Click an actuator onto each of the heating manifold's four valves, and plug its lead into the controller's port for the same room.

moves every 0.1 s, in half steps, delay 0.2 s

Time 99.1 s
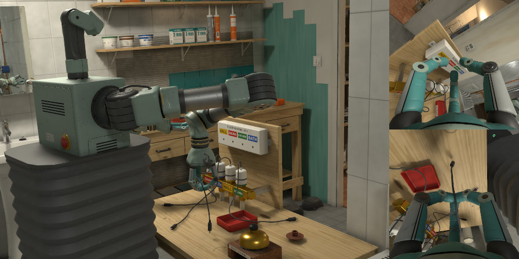C512 R501628607500600500403500525000t500494635i506504635m494504636e543541558 L493584702599500515500400500026t500521647i518489646m482490647e373567722

R467564529500522500500e492566551
R465560533502520500500e485564557
R465560535502518500500
R467560533
R469562532
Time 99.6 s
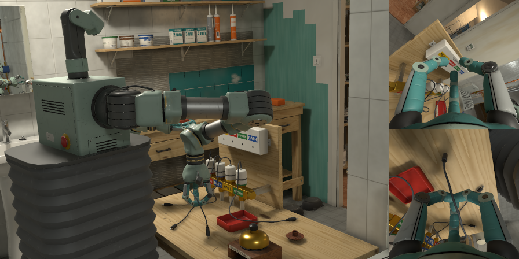C512 R496643612500600500409500541000t500494635i506504635m494504636e541554569 L493584702599500515500400500026t500521647i518489646m482490647e373567722

R472562528
R476562526
R480554520
R485544515e484530527
R489530509e488520519
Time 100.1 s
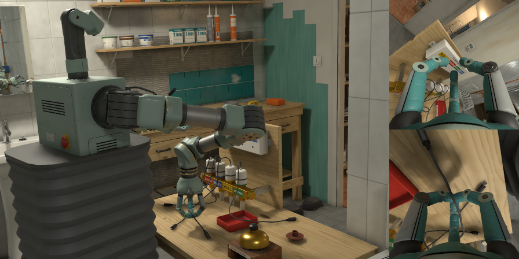C512 R489656619500600500411500546000t500494635i506504635m494504636e537566578 L493584702599500515500400500026t500521647i518489646m482490647e373567722

R494520505i488493491
Rt500500498i497498496m504498495
Rt500483502i513507501m487507501
Rt500476502i524513502m476513502
Rt500475503i523513503m476513503
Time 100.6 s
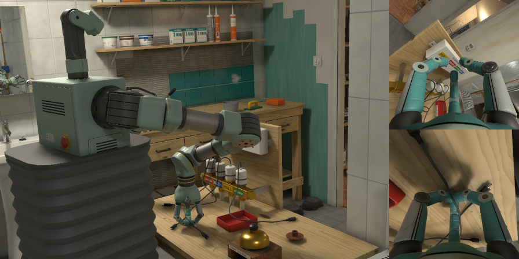C512 R487663622500600500411500546000t500494635i506504635m494504636e535571582 L493584702599500515500400500026t500521647i518489646m482490647e373567722

Rt500485501
hold
hold
Ri501501500
hold
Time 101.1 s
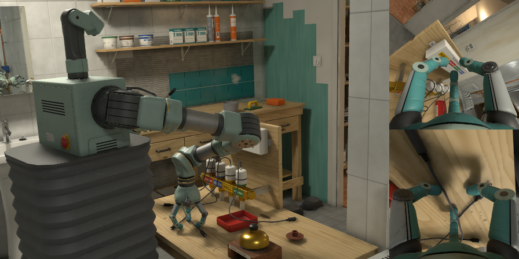C512 R487663622500600500411500545054t500465637i530517638m469517638e535572582 L493584702599500515500400500026t500521647i518489646m482490647e373567722

Rt500499500
hold
hold
R500484498
R502466498t500502498i497498495m504499495
R506438499t500512495i490494495m510495495
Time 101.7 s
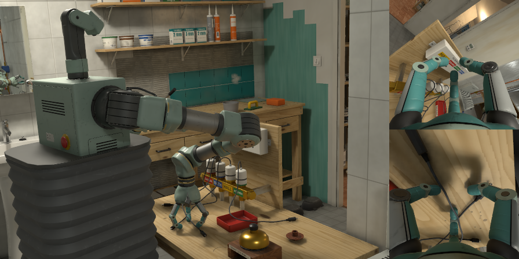C512 R487663622500600500411500545056t500464637i531518638m468518638e535572582 L493584702599500515500400500026t500521647i518489646m482490647e373567722

R510418497500496500500t500505498i499499500m501500500
R517412483500470500500i498499500m502499500
R521418470500440500500t500500498i496498498m503498498e520408482
R524438456500416500500t500506498m506497497
R524454450500408500500t500500499i498499497m502499497
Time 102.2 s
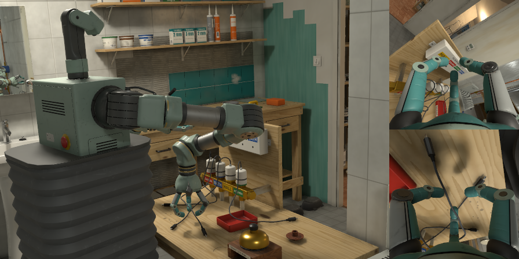C512 R489651622500600501409500542045t500470635i526515635m473516635e538563580 L493584702599500515500400500026t500521647i518489646m482490647e373567722

R525470446498406500500t500498500i498499500m502498500
R527480444498406500500t500501500i500500501m500499500e512458453
R527490442500404500500t500505499i497498499m503498499e512486435
R527498440500406500500t500504500i499499500m501500500e513510419
R525504440500412500500t500501499i497498499m503499499e511522413
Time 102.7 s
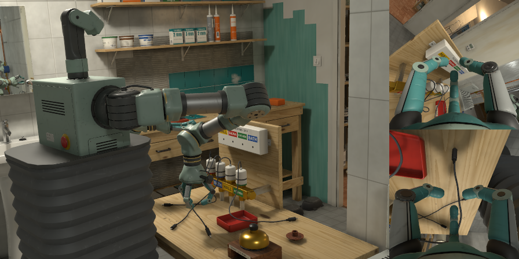C512 R494642612500600500402500480037t500472633i522513633m478512633e541547573 L493584702599500515500400500026t500521647i518489646m482490647e373567722

R525508444500424498500t500499500i501500500m500500501e507522422
R520508454500440500500t500500501i501501501e504520430
R515508465500458500500t500501501i501501501
R508504479500476500500t500501500
hold
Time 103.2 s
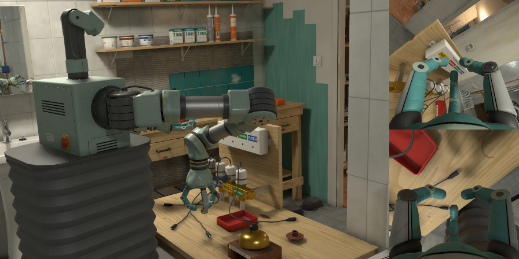C512 R500643600500600500431500428033t500475632i521512632m479512633e543550556 L493584702599500515500400500026t500521647i518489646m482490647e373567722

hold
hold
R508518495500504500500
R517540491500508500500
R523572488500512500500
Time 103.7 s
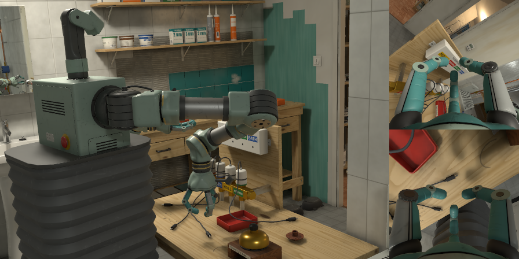C512 R501644598500600500439500421032t500476633i521512633m479512633e543551553 L493584702599500515500400500026t500521647i518489646m482490647e373567722

R523588490500514500500
R515588493e494556503
R506574497
R500552498
R498534498t500504500i496498500m504498500e494532501
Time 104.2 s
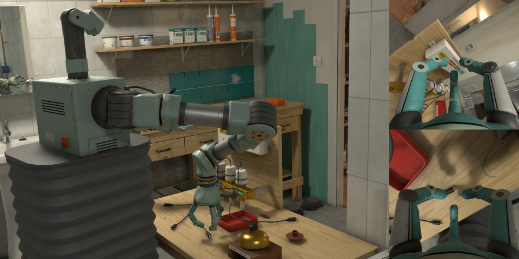C512 R505658596499600500433499426032t500476633i521512633m479512633e542560551 L493584702599500515500400500026t500521647i518489646m482490647e373567722

Rt500505500i496497500
R498506498i495497500m505497500
Rt500503500i496497500m505497500
Rt500503500i496498500m504497500
Rt500503500i496498500m504498500
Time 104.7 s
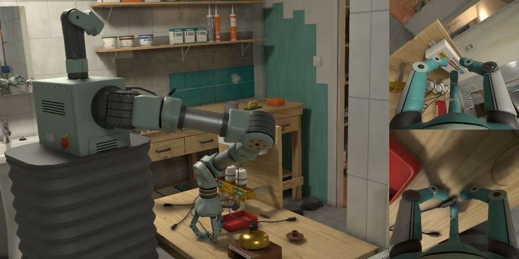C512 R505665596500600500433500426024t500480632i517510633m483510633e541566551 L493584702599500515500400500026t500521647i518489646m482490647e373567722

Rt500504500i496498500m504498500
Rt500504500i496498500m504498500
Rt500499500i496498500m499500500
R498500498t500501499i498499498m502498498
Rt500503497i496497496m505497496
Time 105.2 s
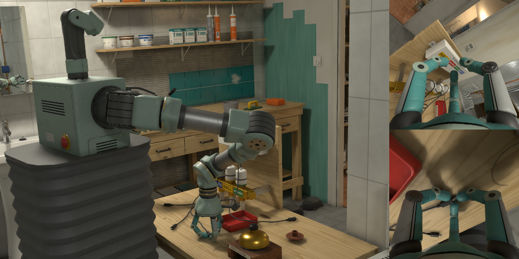C512 R505665596500600500433500426013t500485633i512507633m488507633e541566551 L493584702599500515500400500026t500521647i518489646m482490647e373567722

Rt500506497i495497496m508496495
Rt500503498i497498498m505497497
R498492498
R498484498
R500472500
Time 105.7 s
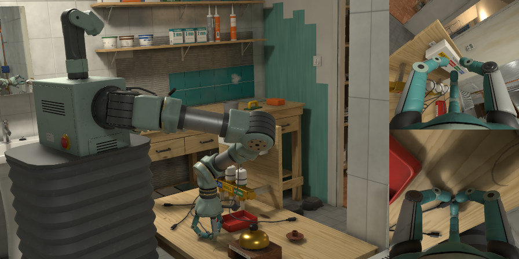C512 R505665596500600500433500426011t500485632i511506631m489507632e541566551 L493584702599500515500400500026t500521647i518489646m482490647e373567722

R504460504
R509434511500498498500
R513408515500492498500
R516378523500478498500e510406505
R518362528500464498500e507388507 Le504498500
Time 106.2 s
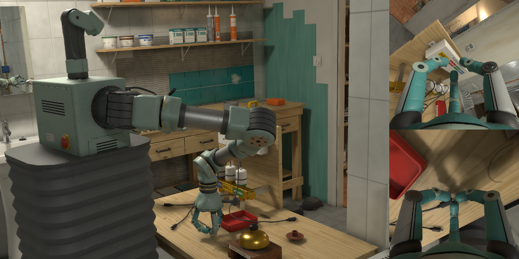C512 R506660597500600500433500426011t500485632i511506631m489507632e542562550 L493584702599500515500400500026t500521647i518489646m482490647e373567722

R521352534500450496500
R521350536500442496500t500504498i496498498m504496497
R523350542498438496500i495498497m505495496
R522352546498434496500
R525358560498430496500t500505497
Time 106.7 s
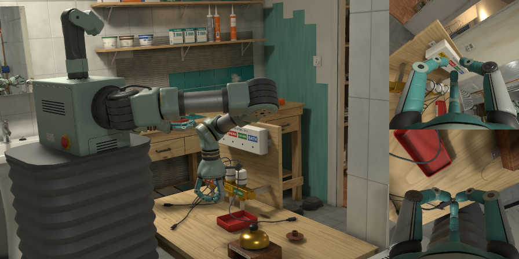C512 R511632603502600501454502411011t500485632i511506631m489507632e543540550 L493584702599500515500400500026t500521647i518489646m482490647e373567722

R526368574499428494500t500503498i498499499m503497498e472396542
R528384595497428494500
R529402613497428494500 L501496494
R529426629497428494500 L510492473498498498500
R528446641497430494500 L523486442494498496500
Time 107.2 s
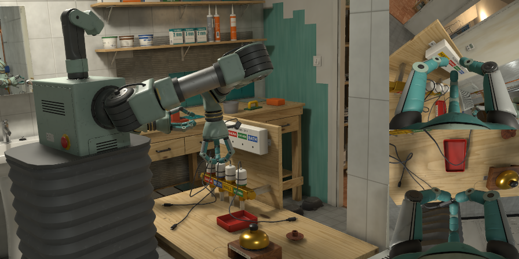C512 R516604617505600501502501400011t500485632i510506631m488506632e538517556 L493584702599500515500400500026t500521647i518489646m482490647e373567722

R528462645497434494500t500504498i497498498m505496497 L540480401491494491500
R528470645496438496500t500503498i498499499m504496497 L551474374487492489500
R525474637496446496500 L558476354485492489500
R522476620498456496500t500504498i497498498m505496496 L558480354485492489500e648582440
R516480594500468496500m504496497 L553500372489494491500e628576435
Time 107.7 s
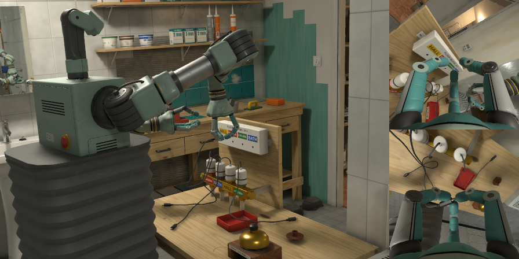C512 R522592643508600501545497411011t500485632i510506631m489506632e531510579 L498582693599497517497400503026t500521647i518489646m482490647e385573720

R511486565500480498500 L543520399
R505490535t500503498i498499499 L534536431
L526538454
R498496502502498498500 L522530476
L519518490
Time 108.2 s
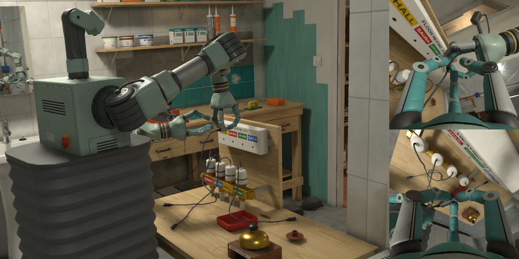C512 R526589665510600502567495426011t500484632i510506631m489506632e525511596 L510583665597493522490401512026t500521647i518489646m482490647e410588708

L514506497
hold
hold
L498498500
hold
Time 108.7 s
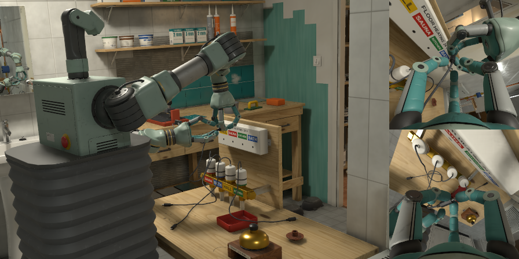C512 R526589666510599503568495427011t500484632i510506632m489506632e525511596 L514587662597493522490401511026t500521647i518489646m482490647e413591704

hold
hold
hold
L496498500
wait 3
L506498501501500494500t500496500i497502500m503502500
L512500503501498488500t500495498i494504497m507504497
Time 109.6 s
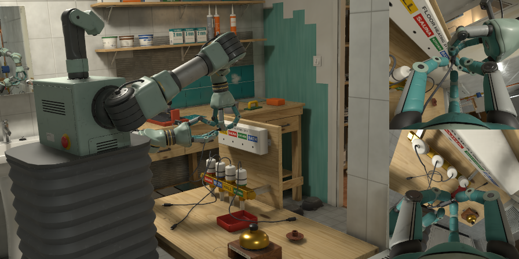C512 R526589666510599503568495427011t500484632i510506632m489506632e525511596 L514588663597493522490401511026t500521647i518489646m482490647e413591705

L518502506501498486500t500497500i498502500m503502500
Rt500504497i499499499 L516500503503500488500t500495498i493504497m507504497
L510498503503500492500t500488495i485508492m515509492
Lt500498499i498501499m503502499
Lt500505503i506496504m493496504
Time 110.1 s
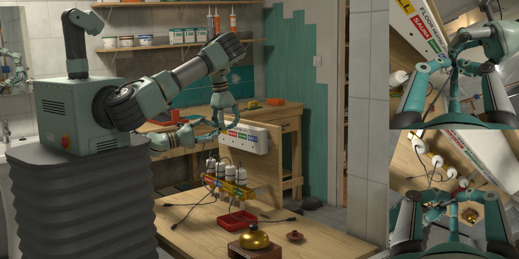C512 R526589666510599503568495427011t500485632i511506632m489506632e525511596 L516588664596486523483402510010t500514645i511494644m489494645e413593703

Lt500503502i503498503m498498502
R498498498 L498498498t500493497i491506495m510506494
Lt500483491i479512486m522513485
Lt500482490i478512484m522513484
hold
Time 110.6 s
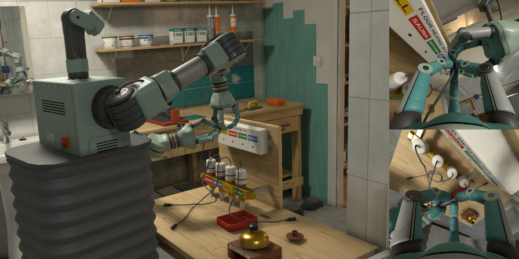C512 R526589666510599503568495427011t500485632i511506632m489506632e525511596 L517588664596485522482402510003t500511644i508496643m493496644e414593703

hold
Li480512485
hold
Ri498499499m504495496
L498494500
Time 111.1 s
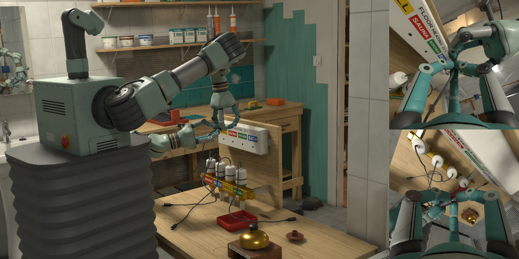C512 R526589666510599503568495427011t500485631i511506631m489506632e525511596 L517588664596485522482402510002t500509644i508496644m493496644e414593703

Rt500504498m505495496
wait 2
Rt500505497i497498498
Rt500503499i498499499m503497498
Rt500501500i499500500m501499500
Rt500499500i501501500m499501500
Rt500497500i503501500m498501500
Rt500496500i504502500m497502500
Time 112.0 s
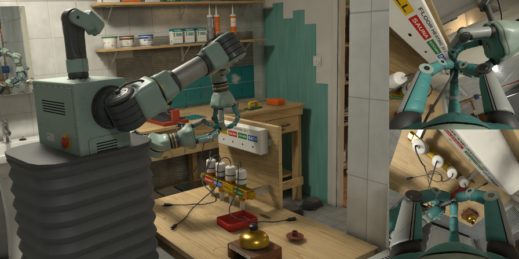C512 R526588666510599503568495427011t500484632i511506631m489506632e525511596 L517588664596485522482402510002t500509644i508496644m493496644e414593703

Rt500494500i506504500m494503500
Rt500495500i505504500m494503500
Rt500499501i504503501
Rm498502501
hold
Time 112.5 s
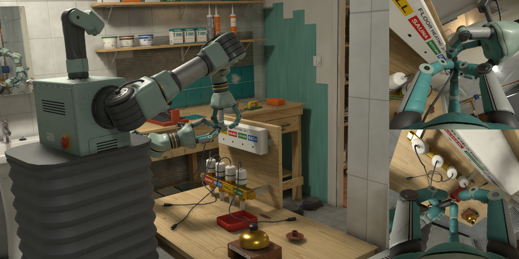C512 R527589666510599502568495427023t500478632i516509631m484509632e525512596 L517588664596485522482402510001t500509644i508496644m493496644e414593703

R498486498
R498458498
R501424492500502500500t500497500i502502500m498501500 L505500492500496500500
R506392476500504502500 L526506478501488506500
R516392449500516504500i502501500 L552516460505476512500
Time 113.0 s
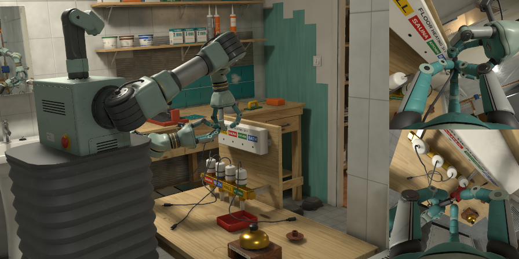C512 R527587666510599502568495427027t500478633i519511632m481511633e524511596 L517588664596485523482402510001t500509644i508496644m493496644e414593703

R536426407499540508500 L581530443508462523500e612544383
R551472372501566512500 L594548438510452527500e619548353
R560504355501584516500 L585568449510454527500e600544356
R558516354501594516500 L563576469508464523500e564534385
R554520358501598512500 L535568491505478512500e532520432
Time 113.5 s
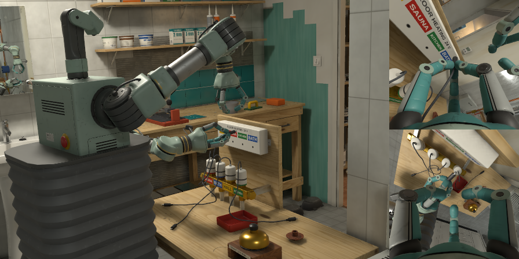C512 R531570654507600501553497415032t500475633i521512632m479512633e525501583 L528593658592493539490401504001t500509644i508496644m493496644e429600687

R548522366499596506500 L514546503
R543522375498586500500 L499524506
R537522391498570500500e519538399
R531516414498550500500
R523512442500530500500
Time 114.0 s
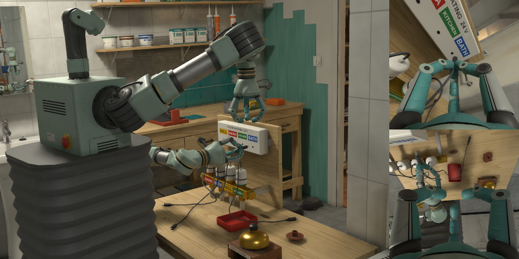C512 R543575624499600501488501401032t500475633i521512632m479512633e533505555 L537606654584499554500400499001t500509644i508496644m493496644e437605672

R510504471
R501500490
hold
hold
hold
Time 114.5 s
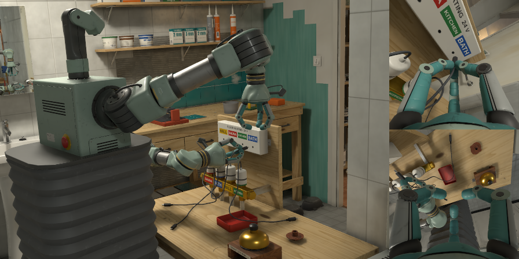C512 R548578612499600501465501406032t500475633i521512632m479512633e535510543 L537606654584500554500400499001t500509644i508496644m493496644e437605672

hold
hold
hold
L498498502
L505500508498496502500
